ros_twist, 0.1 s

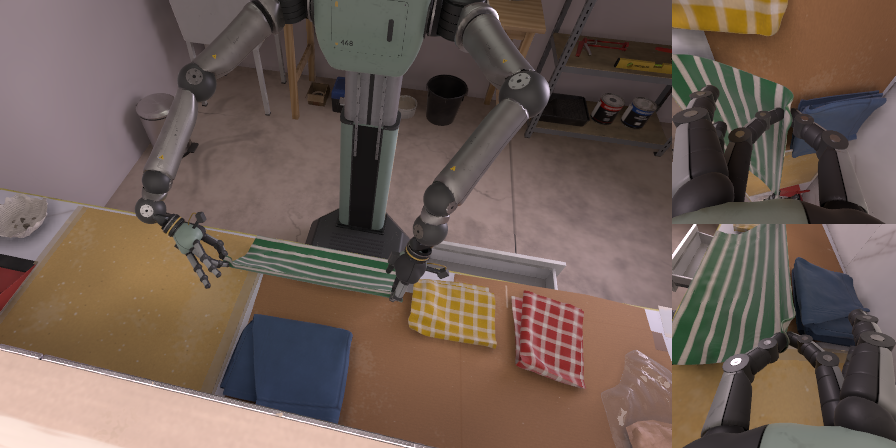R 684 -278 1004, 18 85 -50, 93 2 37, 0, tips 0 -5 144, 23 78 145, 0 7 148, -23 87 141. L 684 191 1008, 23 -20 -95, 97 0 24, 0, tips 0 10 146, 23 -78 145, 0 -6 148, -23 -78 145. Base. Camera 1223 149 1979, -59 -13 -79, -22 98 1

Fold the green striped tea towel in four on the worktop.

right_twist: {linear: {x: 0.000, y: 0.000, z: 0.000}, angular: {x: 0.00, y: 0.00, z: 0.00}}
right_gripper: {position: 0.000}
right_thumb: {thumb_x: 0.000, thumb_y: 0.000, thumb_z: 0.000}
right_index: {index_x: 0.000, index_y: 0.000, index_z: 0.000}
right_middle: {middle_x: 0.000, middle_y: 0.000, middle_z: 0.000}
right_ring: {ring_x: 0.000, ring_y: 0.000, ring_z: 0.000}
left_twist: {linear: {x: 0.000, y: 0.000, z: 0.000}, angular: {x: 0.00, y: 0.00, z: 0.00}}
left_gripper: {position: 0.000}
left_thumb: {thumb_x: 0.000, thumb_y: 0.000, thumb_z: 0.000}
left_index: {index_x: 0.000, index_y: 0.000, index_z: 0.000}
left_middle: {middle_x: 0.000, middle_y: 0.000, middle_z: 0.000}
left_ring: {ring_x: 0.000, ring_y: 0.000, ring_z: 0.000}
cmd_vel: {linear: {x: 0.000, y: 0.000}, angular: {z: 0.00}}
